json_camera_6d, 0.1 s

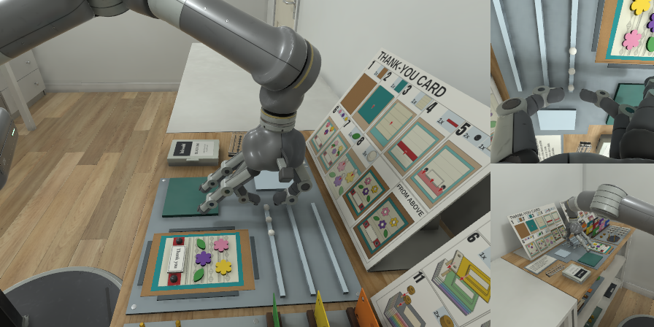R 43 78 607, -6 82 57, -100 -1 -9, 25, tips 0 -25 158, 30 124 157, 0 23 160, -30 124 157. Base. Camera 436, 2 -82 -57
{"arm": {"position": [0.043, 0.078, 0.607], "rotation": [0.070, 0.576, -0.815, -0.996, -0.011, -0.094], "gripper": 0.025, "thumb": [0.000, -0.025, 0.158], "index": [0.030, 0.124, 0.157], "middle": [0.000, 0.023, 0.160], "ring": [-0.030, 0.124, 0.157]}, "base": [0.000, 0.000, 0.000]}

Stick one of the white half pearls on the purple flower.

{"arm": {"position": [0.042, 0.085, 0.612], "rotation": [0.071, 0.575, -0.815, -0.995, -0.011, -0.094], "gripper": 0.016, "thumb": [0.000, -0.021, 0.158], "index": [0.030, 0.124, 0.157], "middle": [0.000, 0.018, 0.160], "ring": [-0.030, 0.124, 0.157]}, "base": [0.000, 0.000, 0.000]}
